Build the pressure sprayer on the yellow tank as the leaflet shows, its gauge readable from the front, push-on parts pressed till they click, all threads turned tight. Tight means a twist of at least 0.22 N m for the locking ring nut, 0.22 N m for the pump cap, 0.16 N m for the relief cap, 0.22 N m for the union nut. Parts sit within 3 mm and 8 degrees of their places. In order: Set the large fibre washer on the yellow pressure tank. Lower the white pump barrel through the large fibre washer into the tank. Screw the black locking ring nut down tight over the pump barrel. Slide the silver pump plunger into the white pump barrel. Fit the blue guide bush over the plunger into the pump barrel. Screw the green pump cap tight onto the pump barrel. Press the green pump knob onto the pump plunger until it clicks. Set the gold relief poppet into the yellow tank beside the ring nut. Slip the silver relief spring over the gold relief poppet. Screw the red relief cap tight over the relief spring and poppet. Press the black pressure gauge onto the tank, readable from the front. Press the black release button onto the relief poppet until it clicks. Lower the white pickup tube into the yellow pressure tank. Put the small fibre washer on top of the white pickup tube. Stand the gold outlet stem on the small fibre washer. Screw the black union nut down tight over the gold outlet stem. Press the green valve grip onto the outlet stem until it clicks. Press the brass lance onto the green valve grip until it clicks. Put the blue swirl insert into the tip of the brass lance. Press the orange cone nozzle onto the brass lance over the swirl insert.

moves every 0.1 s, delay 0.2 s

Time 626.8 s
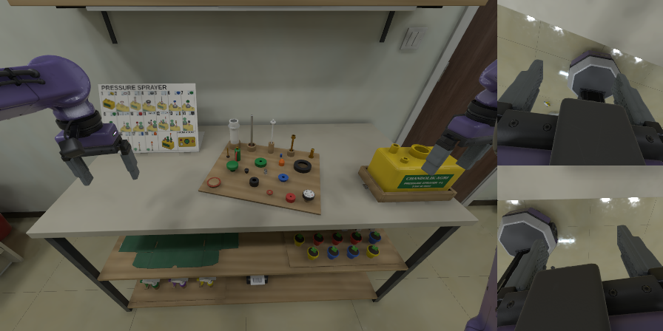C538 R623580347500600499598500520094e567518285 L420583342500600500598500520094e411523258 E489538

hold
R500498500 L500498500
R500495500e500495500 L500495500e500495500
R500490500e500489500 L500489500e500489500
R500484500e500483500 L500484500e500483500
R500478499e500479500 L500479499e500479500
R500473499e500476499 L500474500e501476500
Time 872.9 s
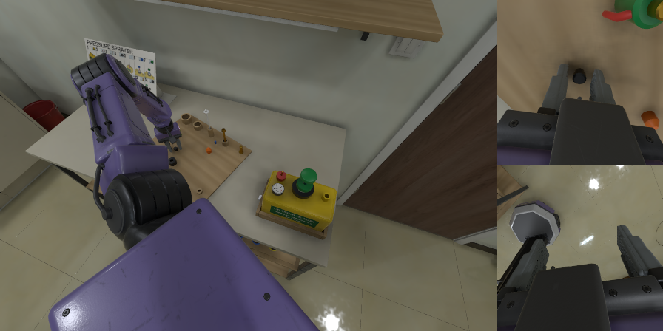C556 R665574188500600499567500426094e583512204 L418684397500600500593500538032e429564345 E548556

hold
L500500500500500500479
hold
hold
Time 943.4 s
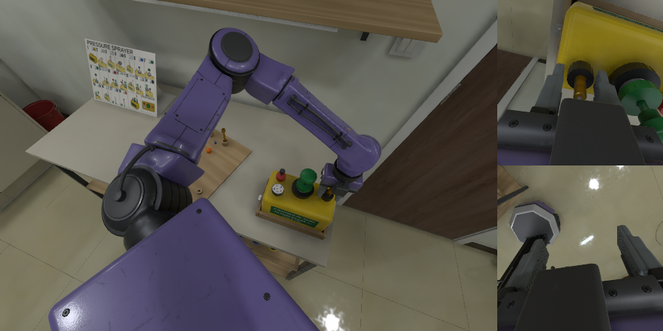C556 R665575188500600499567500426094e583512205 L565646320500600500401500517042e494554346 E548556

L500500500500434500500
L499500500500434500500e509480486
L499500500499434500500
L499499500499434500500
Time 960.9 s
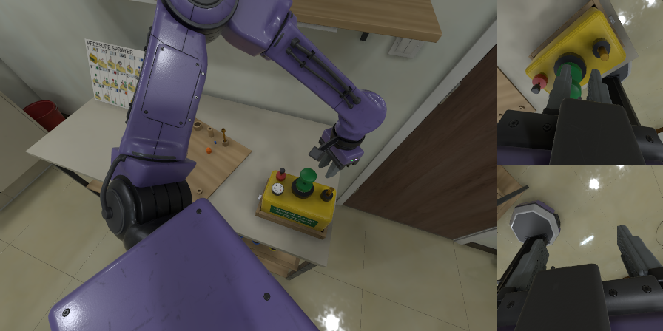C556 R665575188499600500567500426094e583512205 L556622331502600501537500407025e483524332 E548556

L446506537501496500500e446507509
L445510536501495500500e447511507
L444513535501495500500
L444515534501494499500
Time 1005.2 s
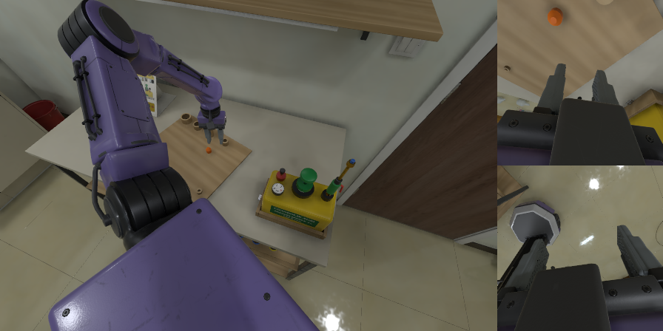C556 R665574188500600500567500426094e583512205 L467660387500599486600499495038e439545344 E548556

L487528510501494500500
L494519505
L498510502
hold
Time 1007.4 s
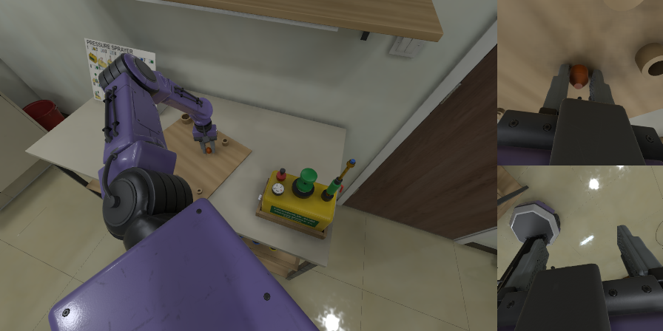C556 R665574188500600500567500426094e583512205 L457684394501599486600500507023e438567350 E548556

L500498499
L502488499500501500500e492494496
L505476497500503500500e489484493
L515464491500505500500
L525456484500508500500
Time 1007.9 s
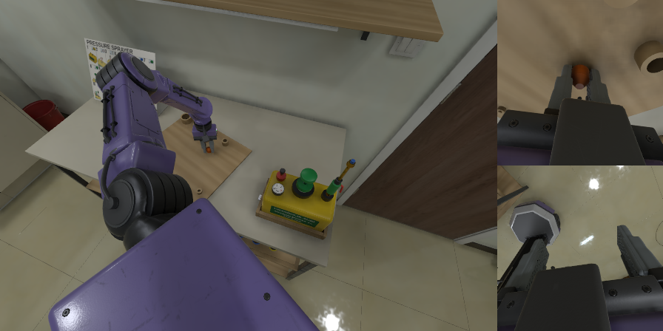C556 R665574188500600499567500426094e583512204 L457682394501599486600499506023e437566349 E548556

L534453477500510500500
L539454473499511501500
L542457471499511501500e514460490
L543459470499512500500
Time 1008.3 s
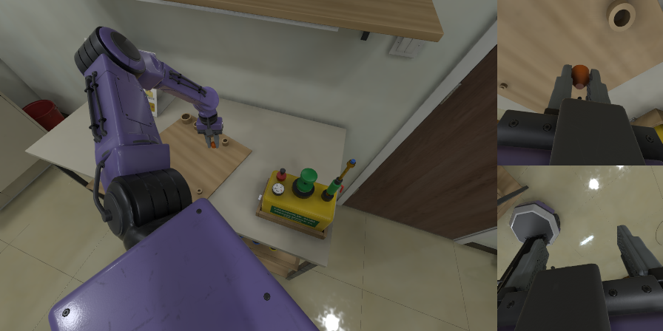C556 R665574188500600499567500426094e583512205 L467667389500599487600499496023e437554346 E548556

L544459470499514500500
L544458470499515500500
L543458471499516500500e514472487
L543457471499516500500e511475487
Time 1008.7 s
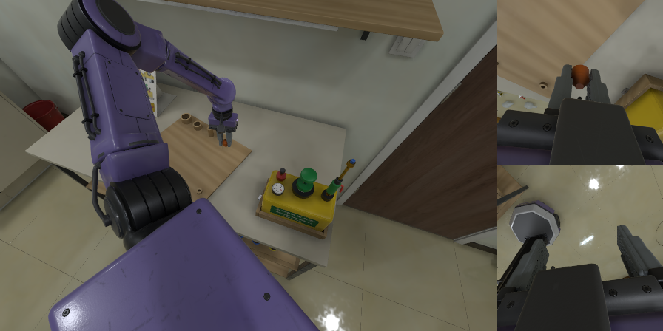C556 R665574188500600499567500426094e583512205 L482652378498599487598500481023e442540342 E548556

L543457471499517500500e510478487
L542456471500518500500e512478487
L541456471500518500500e512480487
L541456471499519500500
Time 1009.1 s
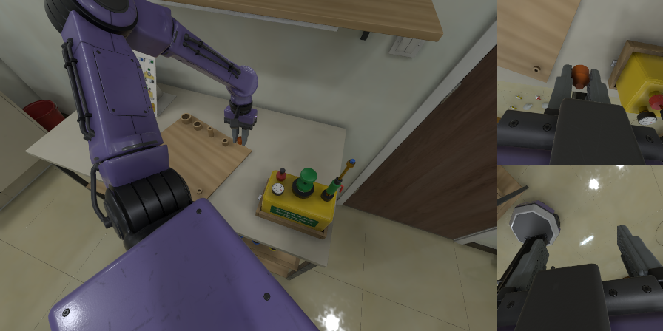C556 R665574188500600499567500426094e583512205 L497637368495599488592500462023e447530338 E548556

L541456471499519500500
L542456472499519500500
L542457471499518500500
L542458471499518500500e519488489
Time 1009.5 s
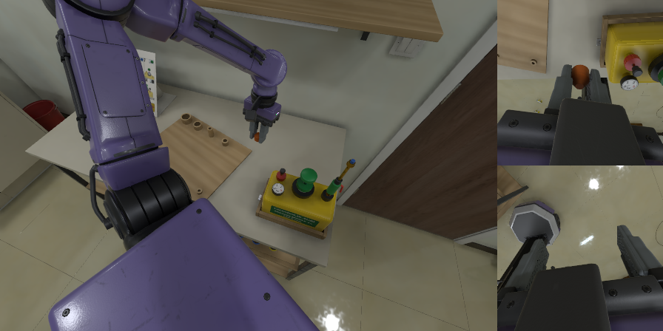C556 R665574188500600499567500426094e583512205 L511621358492599489581500441023e451523333 E548556

L542459470500517500500e520489490
L543460470500516499500
L544461469500515499500
L545464468499515500500
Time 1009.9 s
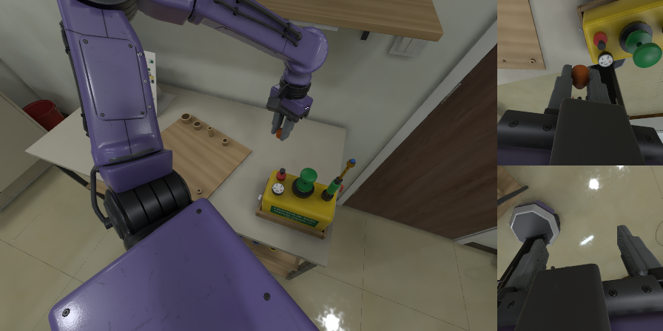C556 R665574188500600499567500426094e583512205 L526606348489599491566501425023e458517328 E548556

L547466466499514500500
L548469465499513500500e536495487
L549473464500512500500
L548479465500511499500
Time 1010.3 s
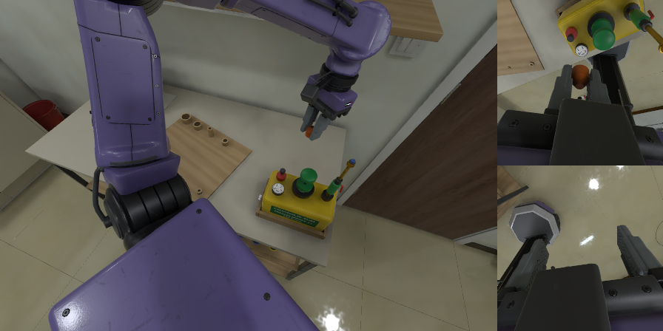C556 R665574188500600499567500426094e583512205 L543593336488599493552500414023e469513323 E548556

L544489469500509499500
L536499473499507499500
L525509482499505500500
L514515490500504500500
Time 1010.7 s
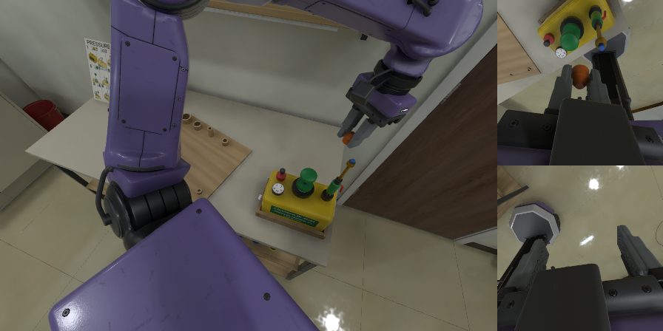C556 R665574188500600499567500426094e583512205 L559586324487599495540500408023e483512318 E548556

L506513497
L501507499500501499500
hold
hold
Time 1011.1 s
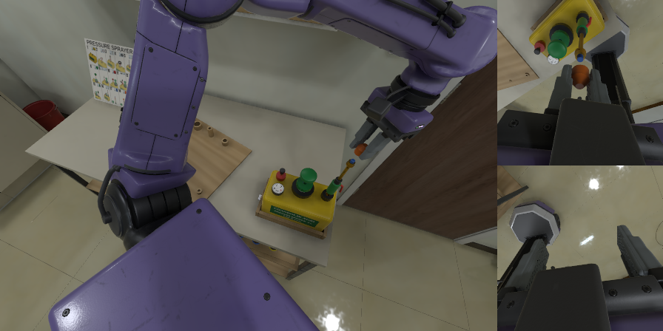C556 R665574188500600499567500426094e583512205 L564590320487599495536500407023e490514316 E548556

hold
L500509501
L500518502e503505507
L499523502e504507508
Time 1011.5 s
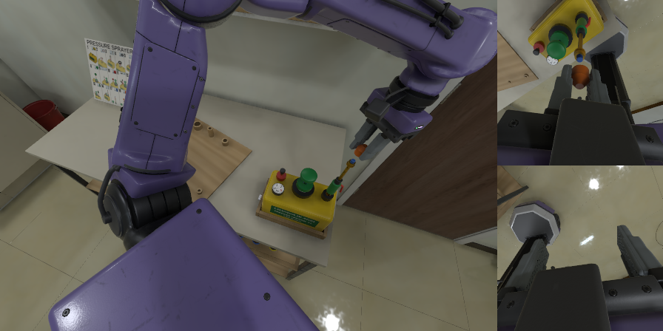C556 R665574188500600500567500426094e583512205 L564591320488599495536499407023e490514316 E548556

L499521501
L499514500
L500506500
hold
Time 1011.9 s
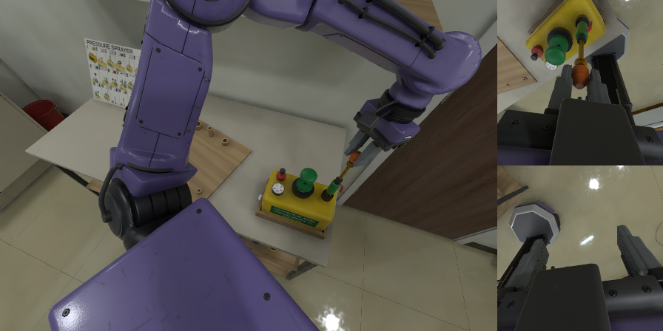C556 R665574188500600499567500426094e583512204 L564598320487599494536499407023e491516318 E548556

hold
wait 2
L499501500
hold
L499502499
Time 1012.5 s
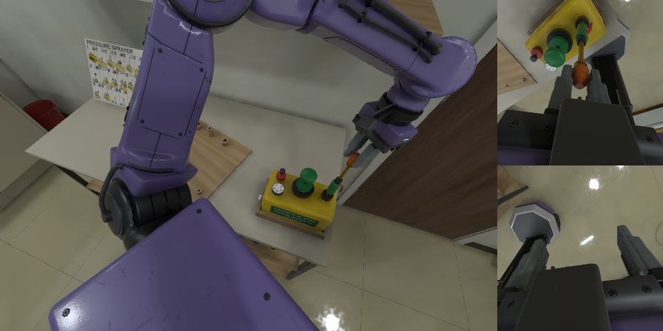C556 R665574188500600500567500426094e583512205 L564599320488599495536499407023e492516319 E548556

L500503499
L500505500
L500506500
L500507500
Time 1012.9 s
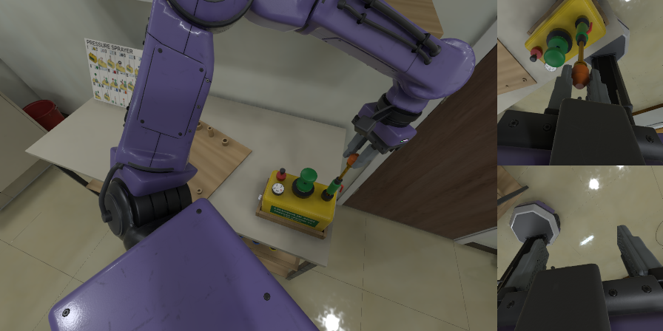C556 R665574188500600500567500426094e583512205 L564599320488599495536500407023e492517319 E548556

L500507500
L500500500
hold
hold
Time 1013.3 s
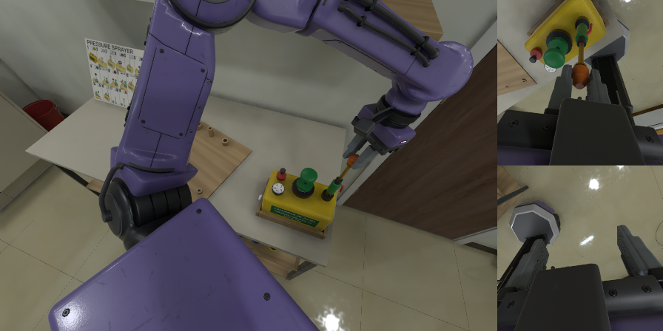C556 R665574188500600500567500426094e583512205 L564600320488599495536500407023e493517319 E548556

hold
hold
hold
hold
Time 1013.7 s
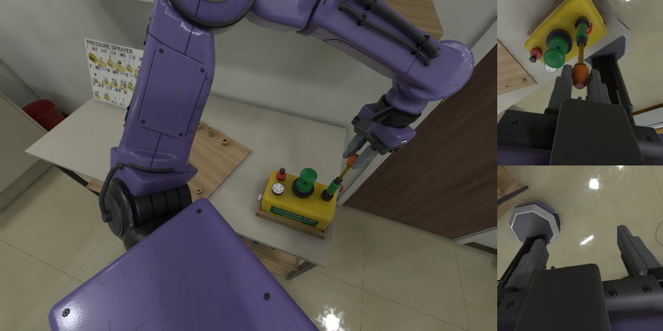C556 R665574188500600499567500426094e583512205 L564600320487599495536500407023e492517319 E548556

L500501500500500500490
L500503500
L499505500
L499508500
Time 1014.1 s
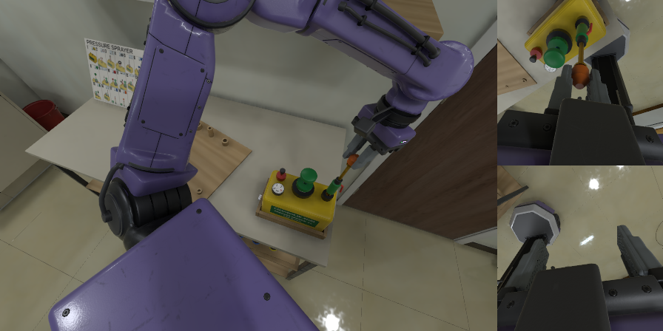C556 R665574188500600500567500426094e583512205 L564600320487599495536500407023e492517319 E548556

L500510500
L500513500
L500515500
L499516500
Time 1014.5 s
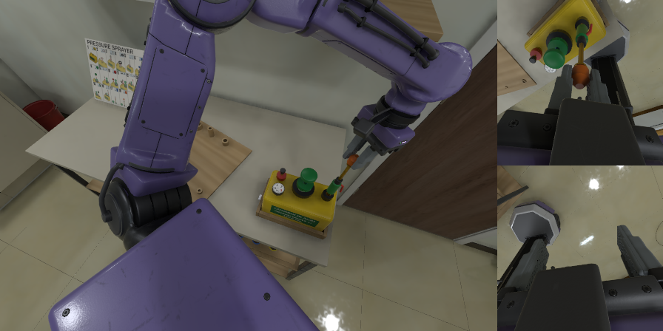C556 R665574188500600500567500426094e583512205 L565600320488599495536500407023e493517319 E548556

L499518500
L500517500
L499519500
L499521500
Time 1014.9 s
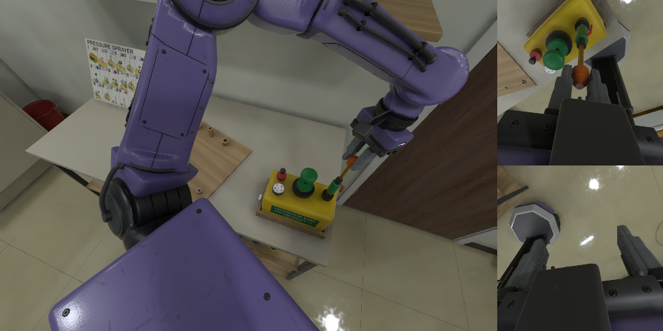C556 R665574188500600500567500426094e583512205 L565602321488599496536500407023e493517319 E548556

L499521501
L500521500
L500520500
hold
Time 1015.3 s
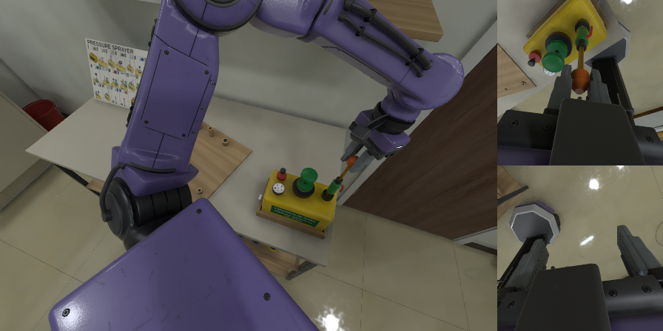C556 R665574188500600500567500426094e583512205 L565604321488599496536500407024e494517320 E548556

R502501502 L502501502500500500500
L501501501499500501500
hold
L500501500
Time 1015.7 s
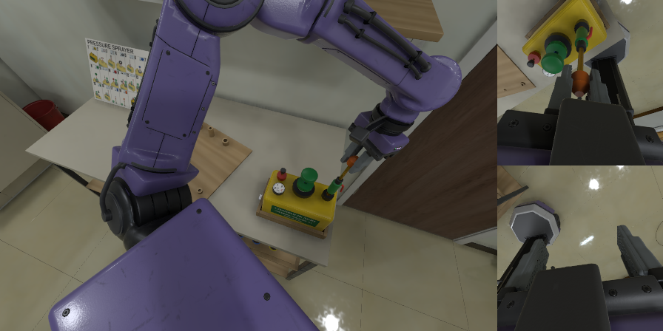C556 R665574188500600500567500426094e583512205 L565604320489599495536500407023e494518319 E548556

hold
hold
hold
L500501500500500501511
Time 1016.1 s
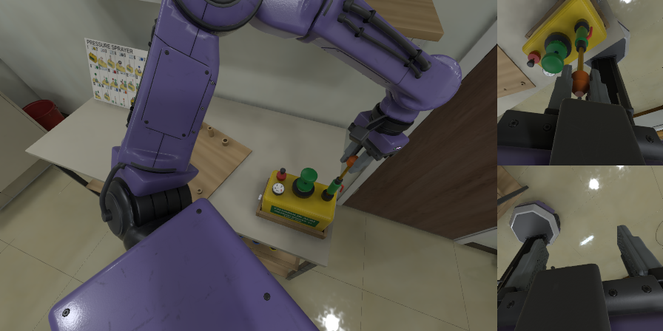C556 R665574188500600500567500426094e583512205 L565604320488599495536500407023e494517319 E548556

hold
hold
hold
L499500500
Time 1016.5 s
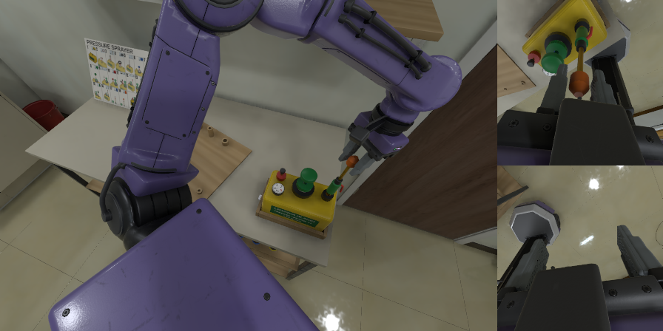C556 R665574188500600500567500426094e583512205 L564605320488599495536500407034e494518319 E548556

L499494500
L499487500
L500479500
L500475500
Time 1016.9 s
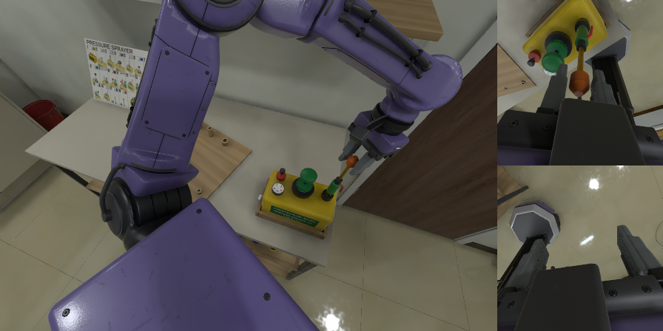C556 R665574188500600499567500426094e583512205 L564604320487599495536500407034e494517319 E548556

L500476500
L500480500
L500488500
hold
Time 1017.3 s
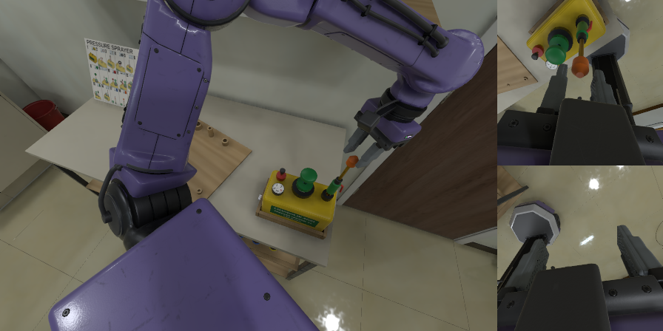C556 R665574188500600500567500426094e583512205 L564596320488599495536500407034e491515317 E548556

hold
hold
L499490501500500500540
L498480503500500500540
L493473512500500500540
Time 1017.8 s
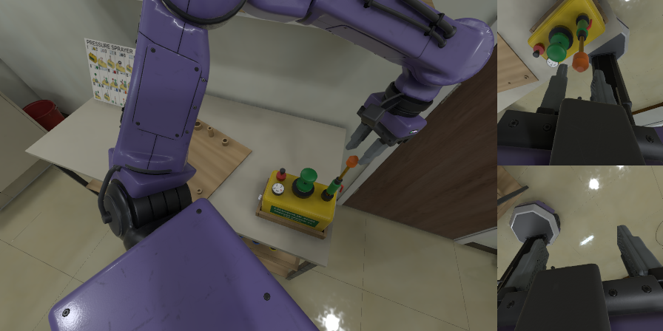C556 R665574188500600500567500426094e583512205 L564593320487599495536500407034e491515316 E548556

L486474522500500500521e483498508
L478480536
L473487545
L471493548
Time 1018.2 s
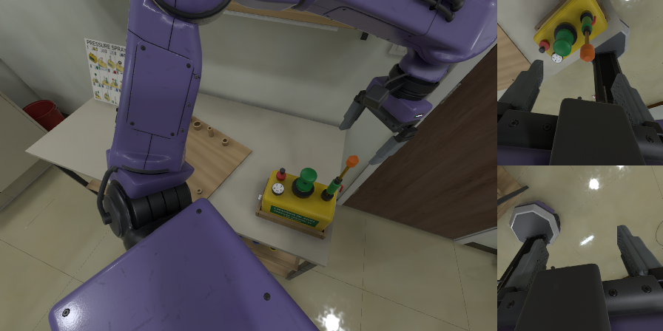C556 R665574188500600500567500426094e583512205 L562585324488599495536500407094e487513317 E548556

L473495543
L479496534
L485496524
L492498513
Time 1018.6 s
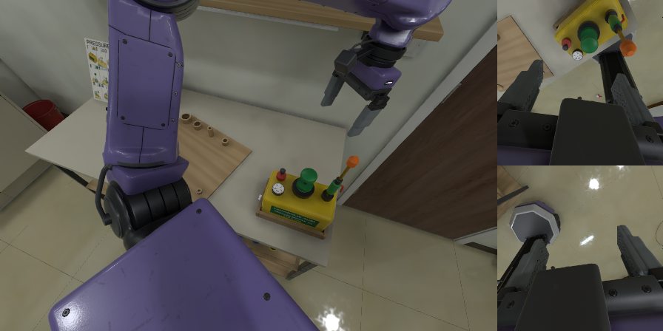C556 R665574188500600499567500426094e583512204 L553582339488599495536499407094e479514322 E548556

hold
hold
L500500500
hold
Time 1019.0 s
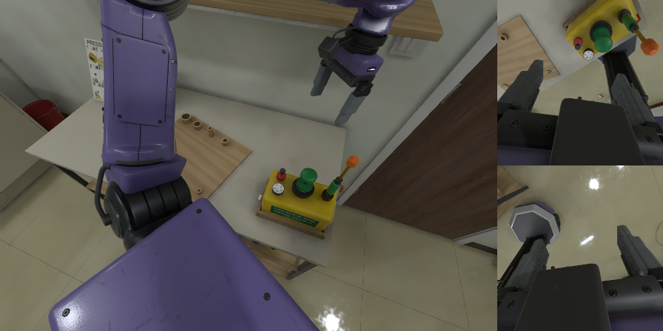C556 R665574188500600500567500426094e583512205 L549581346488599495536500407094e476515324 E548556

hold
hold
hold
hold
